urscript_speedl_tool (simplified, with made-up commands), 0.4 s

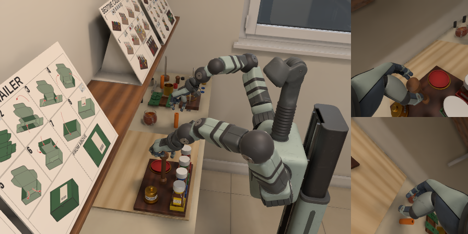R 55 796 1436, 0 100 0, -97 0 25, 14, tips 13 21 104, 13 58 105, 5 37 62, -8 34 55. L 4 811 1103, 10 93 35, 97 -1 -25, 47, tips 12 -9 104, 20 -69 105, 6 -69 105, -8 -34 55. Base. Camera 977, 3 51 86, 100 -6 0

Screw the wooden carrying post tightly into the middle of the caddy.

right: speedl(in_tool([0.000, 0.001, 0.000, 0.00, 0.00, 0.00]), a=5)
right: rq_move(211)
right: set_thumb([0.000, 0.000, 0.000])
right: set_index([0.000, 0.000, 0.000])
right: set_middle([0.000, 0.000, 0.000])
right: set_ring([0.000, 0.000, 0.000])
left: speedl(in_tool([-0.003, -0.001, 0.000, 0.35, -0.45, -1.33]), a=5)
left: rq_move(104)
left: set_thumb([0.000, 0.000, 0.000])
left: set_index([0.000, 0.000, 0.000])
left: set_middle([0.000, 0.000, 0.000])
left: set_ring([0.000, 0.000, 0.000])
set_base([0.000, 0.000, 0.000])
